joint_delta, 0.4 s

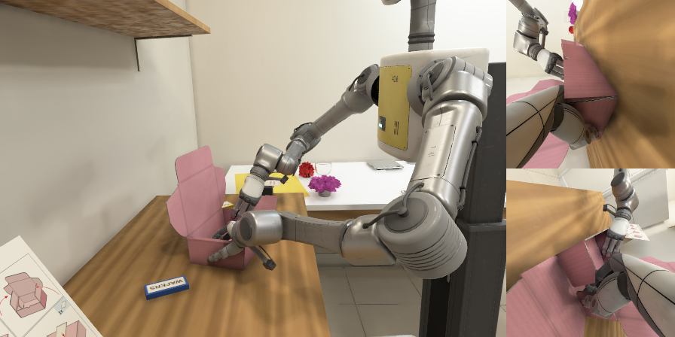R joints 34 47 -65 120 24 -47 -6, 568 -89 38, 49 -7 -87, 16 99 1, 0, tips 17 41 133, 24 54 134, 6 53 134, -11 52 130. L joints 32 52 -62 108 43 -17 -53, 638 136 31, 77 -18 -61, 21 98 -2, 5, tips 17 -41 133, 24 -61 134, 6 -63 134, -12 -65 131. Torso joints 794. Base. Camera 526 1009 489, -1 -97 -25, -100 2 -5

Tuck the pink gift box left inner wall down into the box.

R503499498495506504498501t495531485i496481490m500495498r500497498 L464475518477448517485495t501489497i500503500m500501500r500501500 B500500500
